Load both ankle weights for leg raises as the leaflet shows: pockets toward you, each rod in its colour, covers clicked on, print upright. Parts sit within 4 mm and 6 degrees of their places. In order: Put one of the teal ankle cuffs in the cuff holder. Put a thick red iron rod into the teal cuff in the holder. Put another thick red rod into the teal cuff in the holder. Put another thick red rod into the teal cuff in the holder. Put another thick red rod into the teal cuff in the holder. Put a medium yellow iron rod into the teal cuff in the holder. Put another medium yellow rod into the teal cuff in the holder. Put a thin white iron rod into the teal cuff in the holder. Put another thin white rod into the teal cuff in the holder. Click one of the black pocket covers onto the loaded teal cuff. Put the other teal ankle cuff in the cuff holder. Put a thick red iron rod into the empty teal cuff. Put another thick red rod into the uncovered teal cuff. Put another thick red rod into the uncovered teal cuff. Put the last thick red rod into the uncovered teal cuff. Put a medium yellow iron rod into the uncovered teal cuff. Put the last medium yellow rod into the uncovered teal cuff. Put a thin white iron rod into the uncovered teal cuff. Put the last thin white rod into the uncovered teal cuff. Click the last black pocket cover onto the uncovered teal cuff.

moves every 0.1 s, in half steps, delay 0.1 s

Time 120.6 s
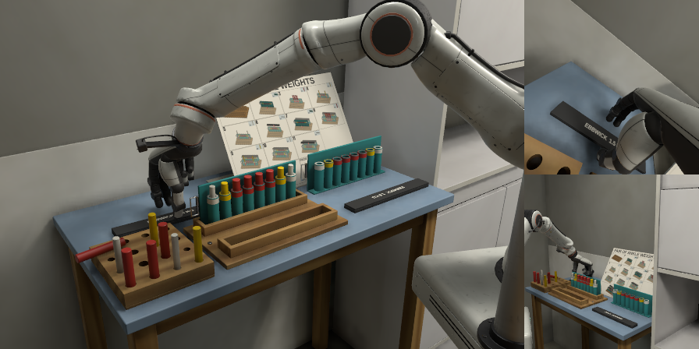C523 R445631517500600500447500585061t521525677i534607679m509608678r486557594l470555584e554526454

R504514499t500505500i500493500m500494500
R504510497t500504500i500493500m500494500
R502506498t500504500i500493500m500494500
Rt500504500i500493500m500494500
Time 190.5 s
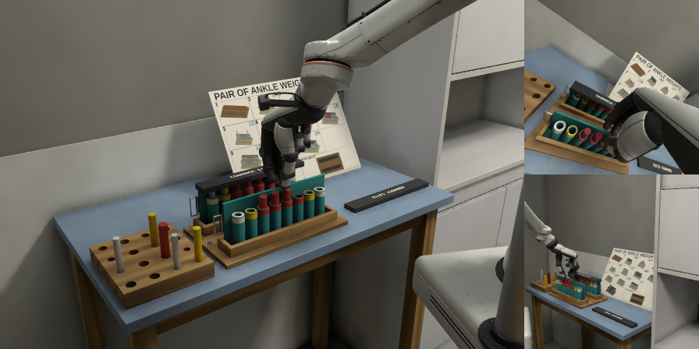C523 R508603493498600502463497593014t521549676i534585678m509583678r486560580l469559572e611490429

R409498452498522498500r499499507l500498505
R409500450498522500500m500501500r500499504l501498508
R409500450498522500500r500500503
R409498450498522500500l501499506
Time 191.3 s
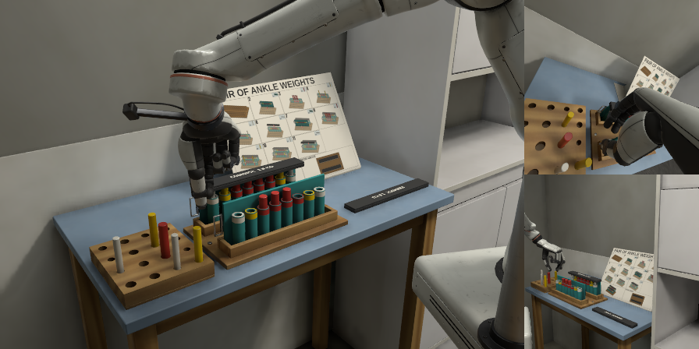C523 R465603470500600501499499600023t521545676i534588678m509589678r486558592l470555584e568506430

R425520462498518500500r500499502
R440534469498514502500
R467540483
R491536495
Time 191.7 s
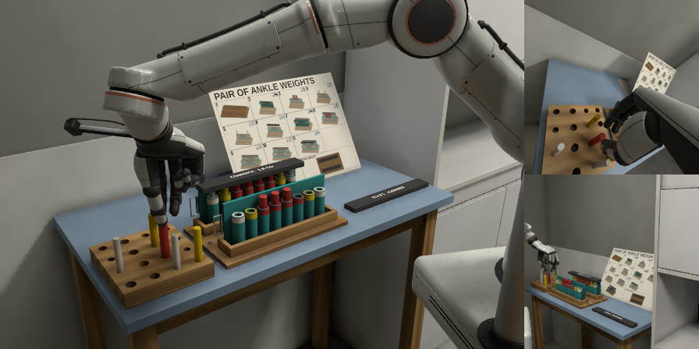C523 R452609463501600500510500600023t521545676i534588678m509589678r486557594l470556584e555517428

R502520502500500502500
hold
R502498502
hold
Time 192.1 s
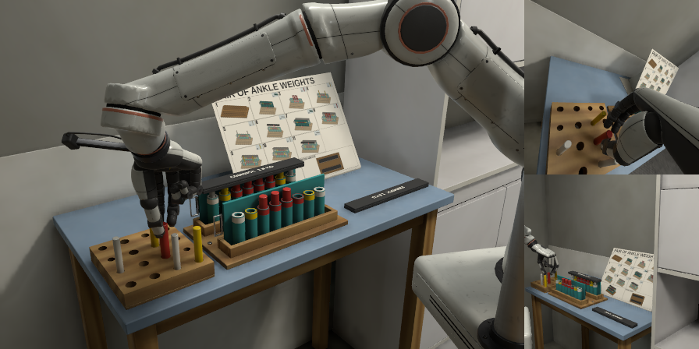C523 R451613463500600500510500600023t521545676i534588678m509589678r486557594l470556584e553520427

Rt500501500i500498500m500497500
R502500500t500504500i500496500m500495500
R502502500m500495500
R502504498i500496500m500495500
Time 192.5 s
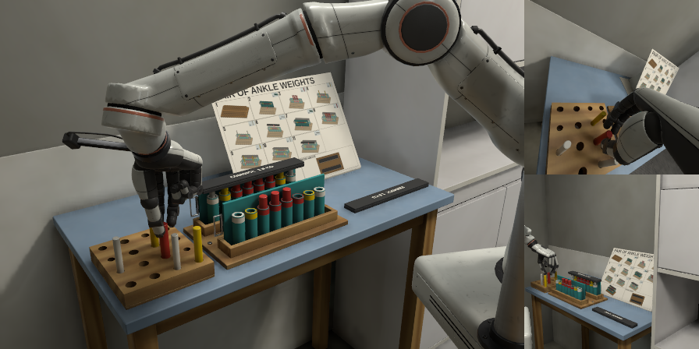C523 R451613463500600500510500600017t521547676i534586678m509585678r486557594l470556584e553520427

R504504497t500503500i500496500m500495500
Ri500496500m500495500
Rt500503500i500496500m500495500
Rt500502499i500500499m500499499
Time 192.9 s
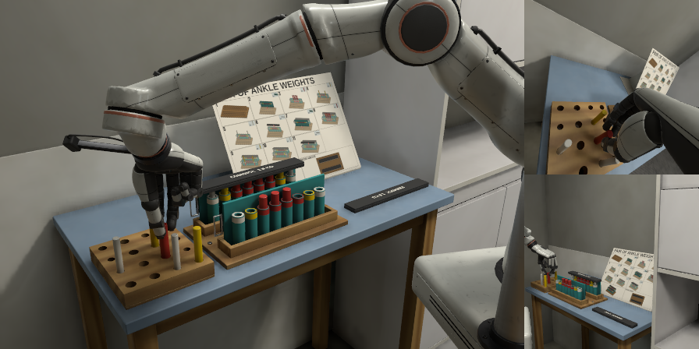C523 R452614462500600500510500600010t521549677i534581678m509580679r486557594l470556584e553520427

Rt501508498i499498499m500497498r500501497l500500498
Rt501514496i499496498m499495497r500500496l501500496
Rt501514496i499494498m499493497r500500496
Ri499493498m499492497r500500496l501501496
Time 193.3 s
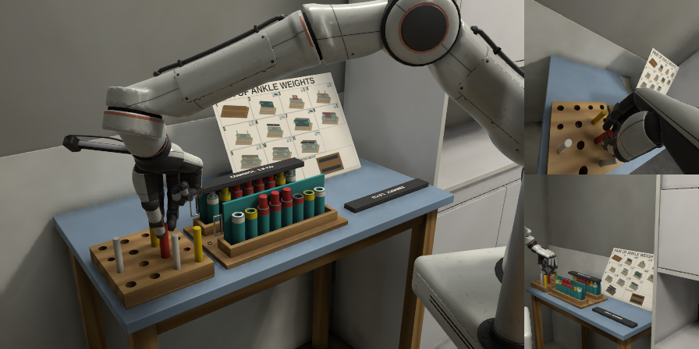C523 R452614462500600500510500600007t522552676i534582678m508579678r486557590l471556581e553520427

Ri498492498m500493497r500500496l501501496
Rr499500496
R502494502r499501496l500501497
R502476502r500501496l500500497
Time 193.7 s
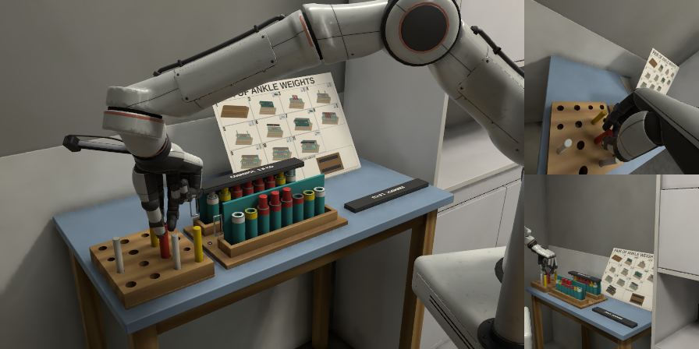C523 R452614462500600500510500600007t522551676i534581678m508578677r486557585l470557577e553520427

R502450502t500513496r500501496l500501497
R504420501
R511400504m500495498r499501497l500501498
R529398513
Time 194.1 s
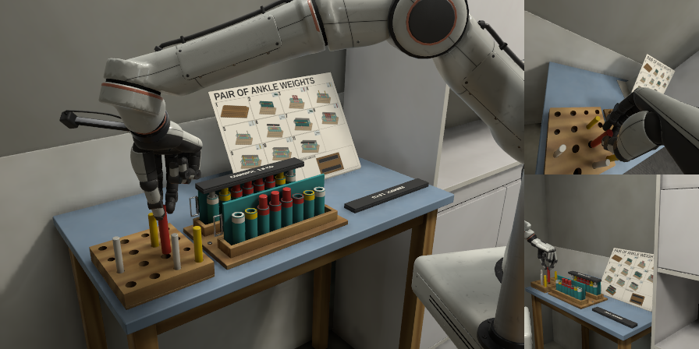C523 R453599463500600500510500600007t522552676i534581678m508578677r486558581l470558574e557516427

R545406525r500502498l500501499
R565426536
R583450545
R593474549502500500500t500512496r499502499
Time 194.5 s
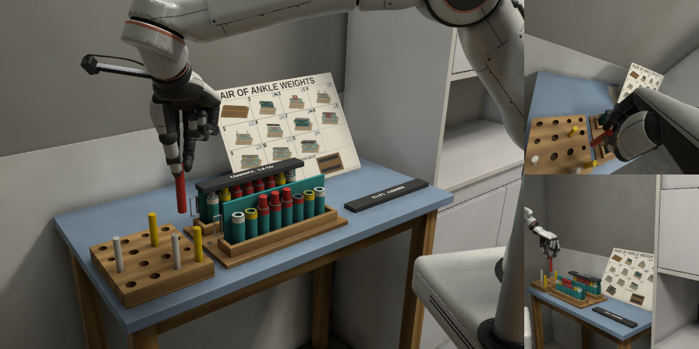C523 R463584469499600500509500600007t522552676i534581678m509578678r486559580l469559573e566508429

R596490551
R598496551
R598498551
R598498551
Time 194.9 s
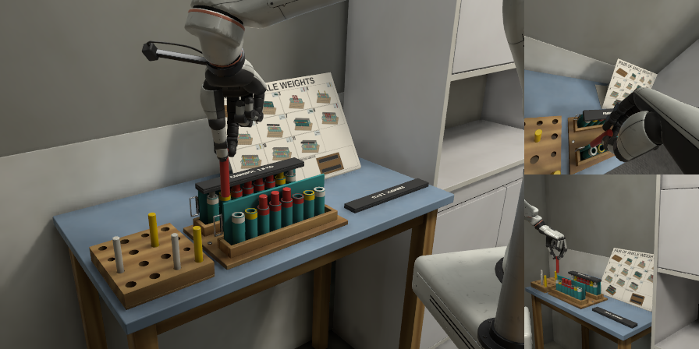C523 R486582482499600501509499600007t522552676i534581678m509578678r486561579l469559573e589495431

R596498551
R596498553504500497500
R596502551
R589510546
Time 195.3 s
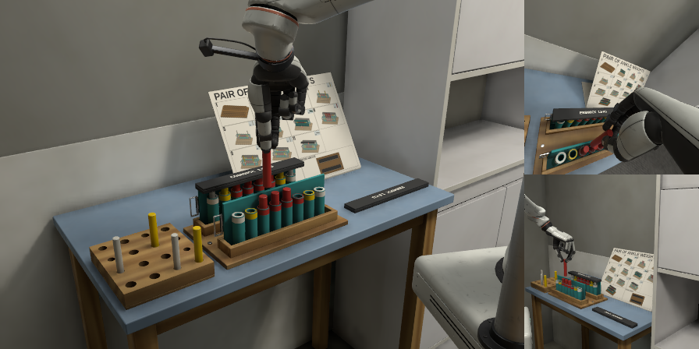C523 R507583494499600502509498600007t522552676i534581678m509578678r486561579l469559573e605491430

R580518541502502500500
R553528528
R524532512
R507522503
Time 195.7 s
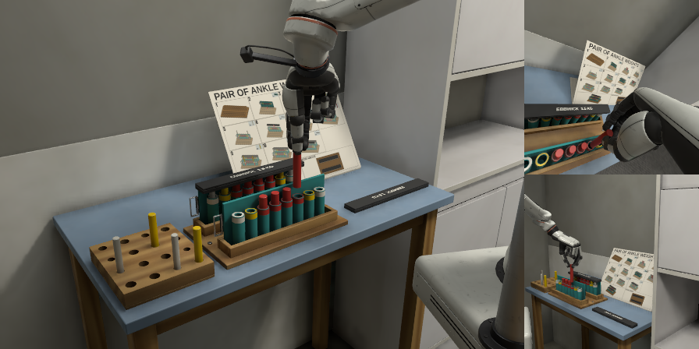C523 R519588500499600502510498600007t522552676i534581678m509578678r486561579l469559573e612490429

hold
hold
hold
R502504502
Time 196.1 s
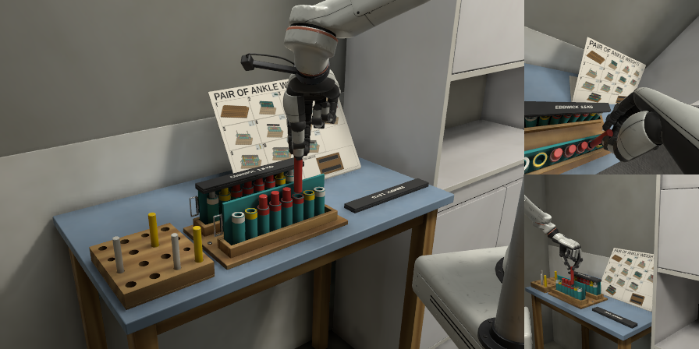C523 R519590500499600502510498600007t522552676i534581678m509578678r486561579l469559573e611490429

R503510504
R502518502
R502524500
R504538497502500502500
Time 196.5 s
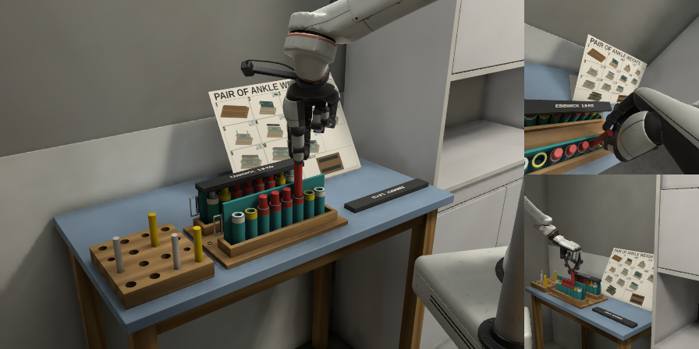C523 R519593501499600502510498599007t522552676i534581678m509578678r486561579l469559573e610490429

R504548497503500504500
R504550497
R504542499
R504524499
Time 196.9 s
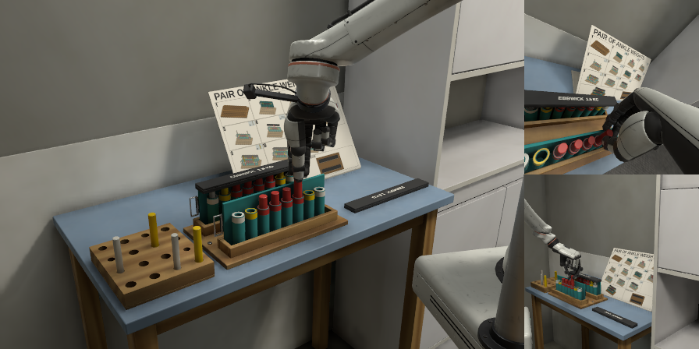C523 R519605500498600503510497599007t522552676i534581678m509578678r486561579l469559573e606491431

R502506500
Rt499512497i498491497
hold
Rt499509497i499494498m500496498
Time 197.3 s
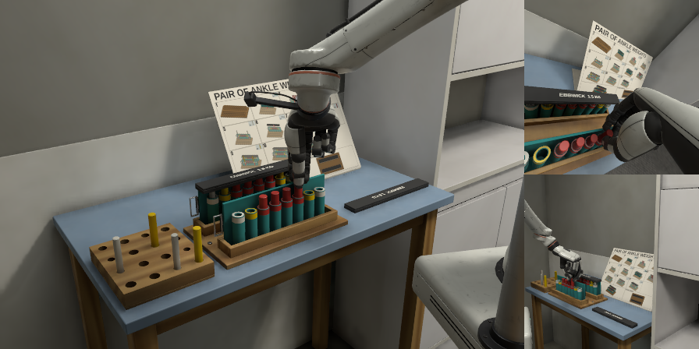C523 R519606500498600504510497599007t521551676i534581678m509578678r486561579l469559573e606491431

Rt500503499i500498500m500499500
R502496500t501500500i500501500m500501500
R502494500t501499500i500502500m500501500
R500494498500498500500t500498499i499502499m500502499
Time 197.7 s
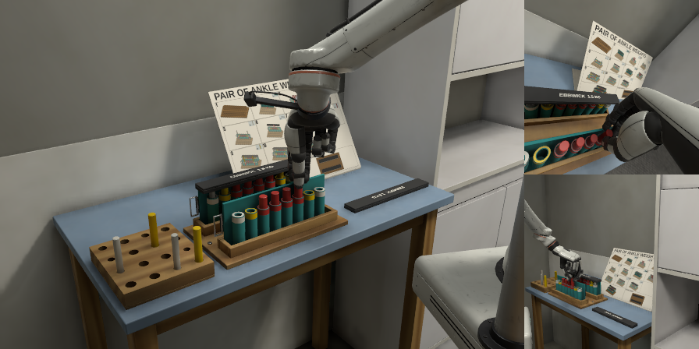C523 R519606500498600504510497599010t521550677i534582679m509579678r486561579l469559573e606491431

R490490489500494500500t500498500i500502500m500503500r500500501l500500501
R476486478500488500500t500496500i500504500m500507500r500496504l501498505
R455488461500480500500m500506500r500497509l500498504
R437494448498472498500r500499506l501498508
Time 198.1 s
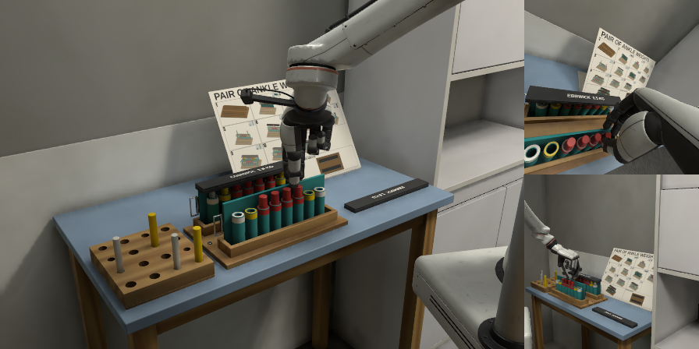C523 R513603495498600504500496600018t521547676i534586678m509586678r486557584l469557576e606491430

R427498439498466498500r500500504
R422498436498464500500r500500503l501499506
R425498438498466500500r500500503
R422498436496464501500r500500503
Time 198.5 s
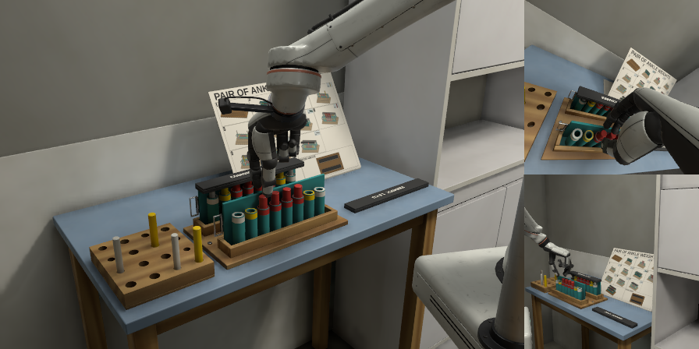C523 R496603482499600503475497597019t522546676i534587678m509587678r486558590l469556583e600492430

R424500436496464501500r500500503l501500501
R422500436498464500500r500500503
R425502439498466500500r500500502
R427506441496466501500
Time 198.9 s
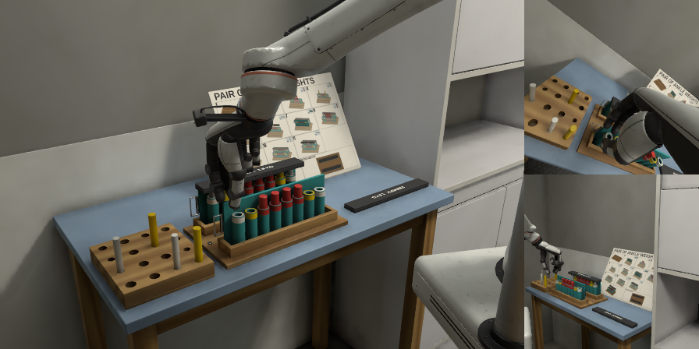C523 R481603469500600502453499588019t522546676i534587678m509587678r486558593l470556584e595493429

R439520449496472503500
R453534459498478502500
R476540478498488502500
R493536495
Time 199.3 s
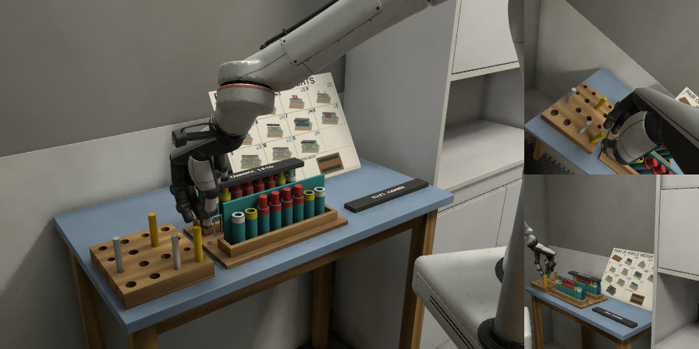C523 R469610458501600501436500577019t522546676i534587678m509587678r486557593l470556584e585497429

R502522502
hold
hold
hold
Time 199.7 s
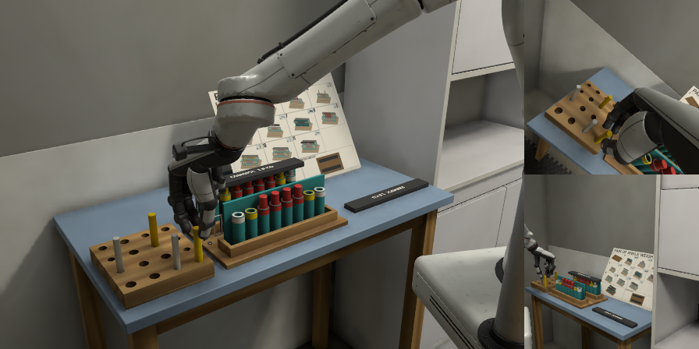C523 R469613458500600500436500577019t522546676i534587678m509587678r486557593l470556584e584497429

R502502502t500501500i500497500m500498500
Rt500503500i500495500m500496500
R502504502i500495500m500496500
Rt500503501i500495500m500495500
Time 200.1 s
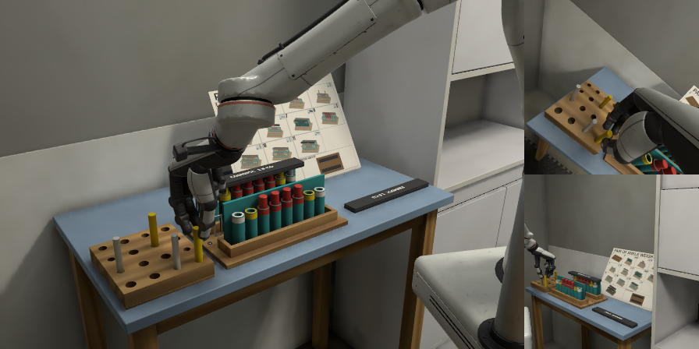C523 R469613459500600500436500577014t522548676i534583678m509584678r486557593l470556584e583498429

R502502502t500503501i500495500m500495500
Rt500504500i500494500m500495500
Rt500506500i500494500m500495500
R502498500t500504499i499498499m500500499
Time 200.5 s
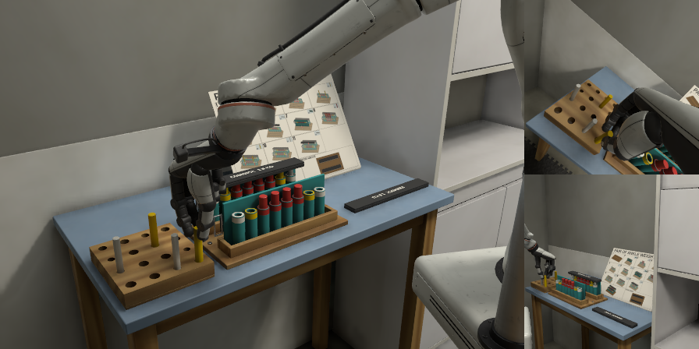C523 R469614459500600500436500577007t522550677i534578679m509579678r486557593l470556584e583498429

Rt500508497i498498498m500498498r500500498l500500498
Rt501512495i498496497m500496497r500500496l501500496
R502498500r500500496
R502494500t501510497i499494498m500495498r500500496l501501496
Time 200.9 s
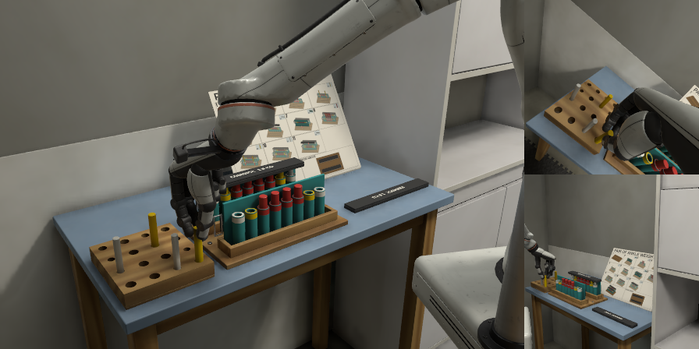C523 R469614459500600500437500577005t522553676i534578678m509579677r486557590l470556581e583498429

R502474500r500500496l501501496
R502450502r500501496
R507422503r500501496l500501497
R512404510r500501496l500501497
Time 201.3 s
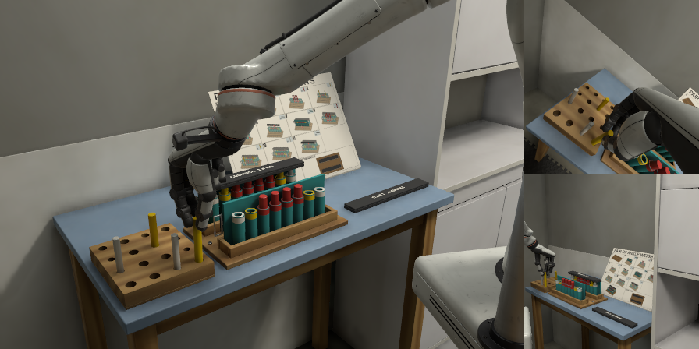C523 R469607459500600500437500577005t522553676i534578678m509579678r486558585l470557577e586497429

R529404526
R548418543500500500500r499501497l500501497
R566448558
R574476569502500500500r499502498
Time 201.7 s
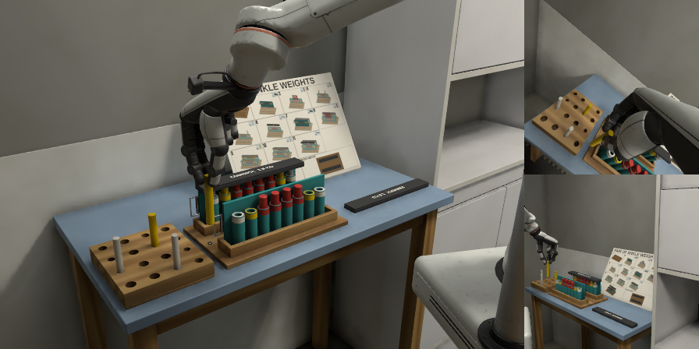C523 R476588466499600500436499577005t522553676i534578678m509579678r486559581l470558574e598493429

R577494570l500501499
R571500563502500502500
R554508546r500502499
R531512525
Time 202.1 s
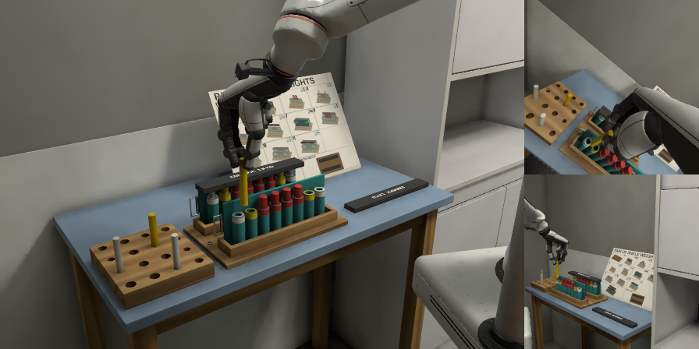C523 R493588481498600501436498577005t522553676i534578678m509579678r486560580l469560573e612490428

R512510510
hold
hold
hold
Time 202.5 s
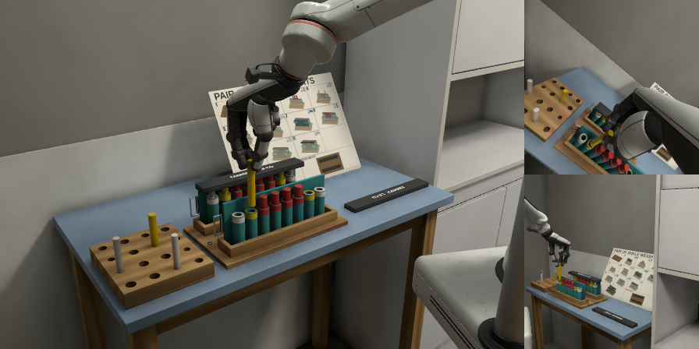C523 R494590483498600502436498577005t522553676i534578678m509579678r486561580l469560572e612490428

hold
R501504504
R499510506
R501512504
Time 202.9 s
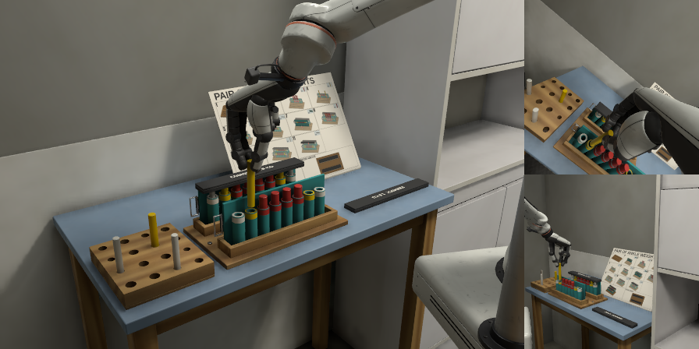C523 R494590483498600502436498577005t522553676i534578678m509579678r486561580l469560572e612490428

R502512502
R502514500
R502522500
R501536496504500499500
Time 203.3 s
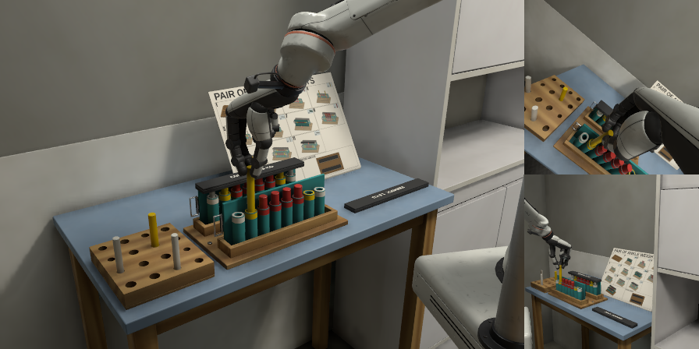C523 R494595483498600502436498577005t522553676i534578678m509579678r486561580l469560572e610490429

R501548494506500499500
R501548494t500509497m500494497
R502538498
R502520500
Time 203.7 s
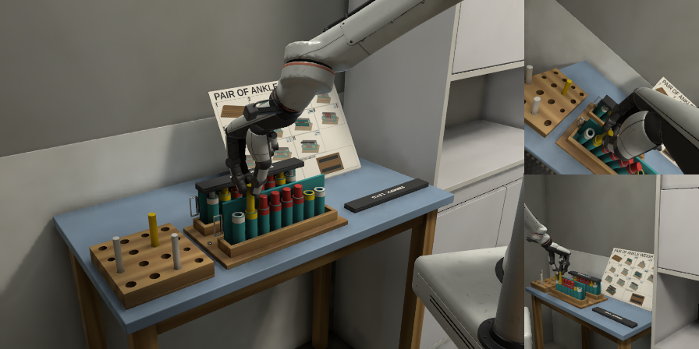C523 R494604483499600504436496577005t522553676i534578678m509579677r486561580l469560572e606491430

hold
R502496500500500500500
hold
R502498500
Rt500507498i499496499m499496498
Rt500502499i500499499m500499499
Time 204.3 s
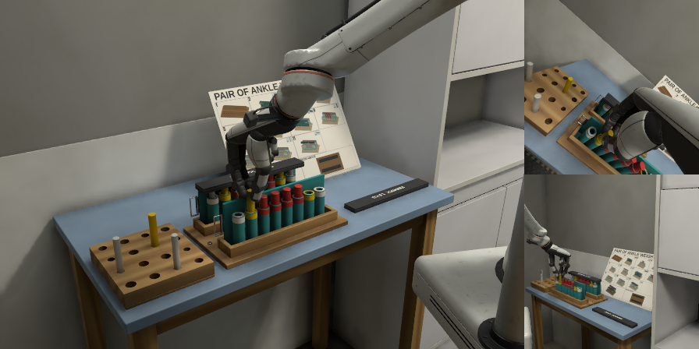C523 R494606483499600504436496577005t522552676i534578678m509579677r486561580l469560572e605491431

R502496502t500499500i500501500m500501500
R502494502t500499500
R500492500t500498500i500502500m500502500
R487490496t500498500i500502500m500502500
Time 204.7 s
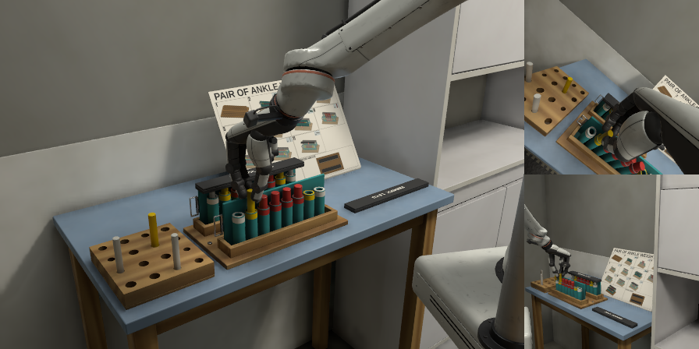C523 R494606483499600504436496577008t522551676i534579678m509580677r486561580l469560572e605491430

R470488493t500495500i500508500m500506500r500500504l500500503
R446490491498500498500r500497508l501497507
R425492486m500504500r500498505l500498505
R414496484498500500500r500497507l501497507
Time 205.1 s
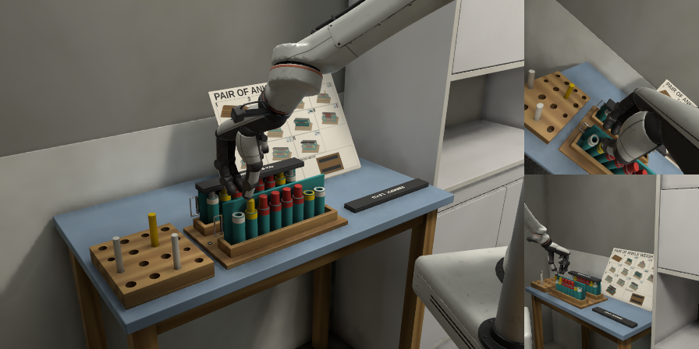C523 R484604481500600503436497577019t521546676i534586678m509586677r486559585l469558577e596493432

R410498485r500498507l501499505
R408498485498500502500l501498504
R408498483l501500502
R410500483498500502500r500500501l501500502
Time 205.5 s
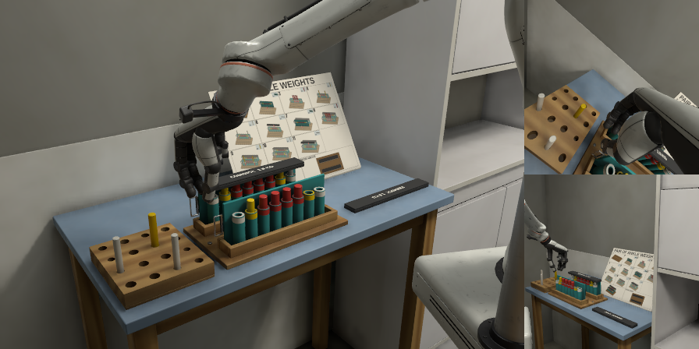C523 R464603477500600502437499577020t522546676i534587678m509587677r486557593l469555583e580500434

R416506486498500500500r500500501
R431522489l500500501
R450536492498500502500
R475538496
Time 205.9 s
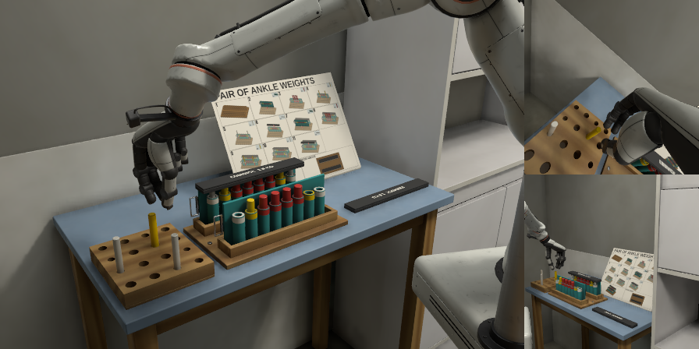C523 R447607474502600500437501577020t522546676i534587678m509587677r486557594l470556585e566508435

R494532499
R502518500
R504504499
hold
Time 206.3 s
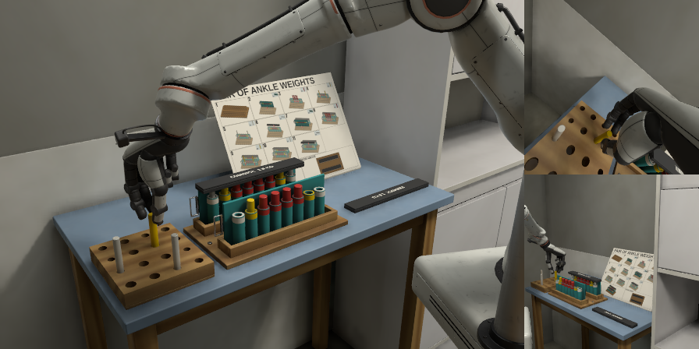C523 R444613473501600500437501577020t522546676i534587678m509587677r486557594l470555585e564510435

hold
R502500500t500501500i500498500m500498500
R502502500500498502500t500503500i500495500m500496500
R502504500
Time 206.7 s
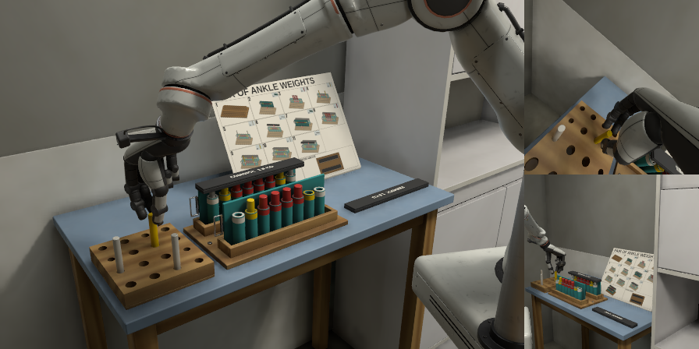C523 R444613473500600500436500577017t522547676i534585678m509585677r486557594l470555585e564510435

Rt500503500i499495500m500496500
Rt500503500i499495500m500496500
R502498500i500495500m500496500
Rt500503500i500495500m500496500
